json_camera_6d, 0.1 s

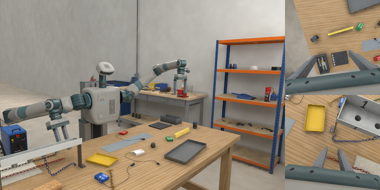R -467 305 1239, 31 95 -4, -50 12 -86, 40. L 335 -22 1842, -1 99 15, -73 9 -67, 128. Base. Camera 600, 1 -99 -15
{"right": {"position": [-0.467, 0.305, 1.239], "rotation": [0.808, -0.288, -0.514, -0.501, 0.124, -0.856], "gripper": 0.040}, "left": {"position": [0.335, -0.022, 1.842], "rotation": [0.680, 0.124, -0.723, -0.733, 0.094, -0.673], "gripper": 0.128}, "base": [0.000, 0.000, 0.000]}

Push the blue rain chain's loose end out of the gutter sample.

{"done": true}
